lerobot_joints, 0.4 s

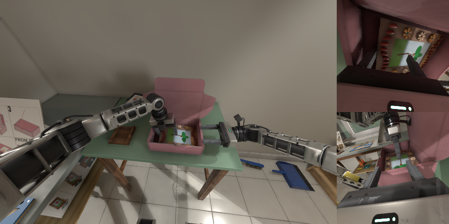R joints 57 49 -90 71 -6 62 -121, 461 -139 82, 4 99 -14, 100 -4 0, 70. L joints 60 19 -70 76 69 -80 49, 493 35 33, 0 -24 -97, -4 -97 24, 80. Torso joints 375. Base. Head 4 41. Camera 123 6 506, 75 5 -66, 7 -100 0
{"right_j1.pos": 56.8, "right_j2.pos": 49.2, "right_j3.pos": -90.3, "right_j4.pos": 71.2, "right_j5.pos": -6.0, "right_j6.pos": 62.0, "right_j7.pos": -120.8, "right_grip.pos": 64, "left_j1.pos": 59.8, "left_j2.pos": 19.1, "left_j3.pos": -70.3, "left_j4.pos": 76.1, "left_j5.pos": 69.4, "left_j6.pos": -80.1, "left_j7.pos": 48.8, "left_grip.pos": 73, "t1.pos": 374.5, "forward.pos": 0.0, "left.pos": 0.0, "turn_left.pos": 0.0, "pan.pos": 3.9, "tilt.pos": 41.2}

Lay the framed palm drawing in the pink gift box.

{"right_j1.pos": 56.7, "right_j2.pos": 49.2, "right_j3.pos": -90.7, "right_j4.pos": 71.0, "right_j5.pos": -6.6, "right_j6.pos": 61.6, "right_j7.pos": -120.8, "right_grip.pos": 64, "left_j1.pos": 61.8, "left_j2.pos": 16.6, "left_j3.pos": -73.8, "left_j4.pos": 73.8, "left_j5.pos": 65.7, "left_j6.pos": -84.2, "left_j7.pos": 51.0, "left_grip.pos": 61, "t1.pos": 374.2, "forward.pos": 0.0, "left.pos": 0.0, "turn_left.pos": 0.0, "pan.pos": 4.0, "tilt.pos": 41.2}
